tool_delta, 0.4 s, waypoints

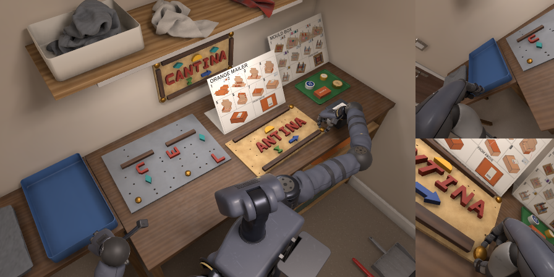R 551 1218 1086, 0 100 -2, -60 2 80, 13, tips 16 26 124, 15 63 125, 7 45 63, -10 43 56, -22 42 51. L -324 994 385, 0 100 0, 74 0 -67, 96, tips 15 12 123, 21 -106 124, 4 -106 125, -13 -107 122, -28 -104 102. Base. Camera 1246, -2 76 65, 100 3 0

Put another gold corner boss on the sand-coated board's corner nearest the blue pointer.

R500500495500500500504t500497500i500503500m500500500r500499500l501499501 L500500500 B500500500
